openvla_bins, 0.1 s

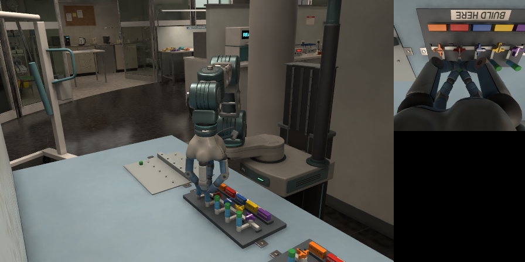R 28 157 873, 3 95 32, -21 32 -92, 7, tips 0 -13 156, 13 0 157, 0 13 156, -13 0 156. Base. Camera 502, -3 -95 -32

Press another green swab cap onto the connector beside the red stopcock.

128 130 129 128 128 128 0 128 131 126 124 128 124 128 124 124 133 128 123 128 128 128
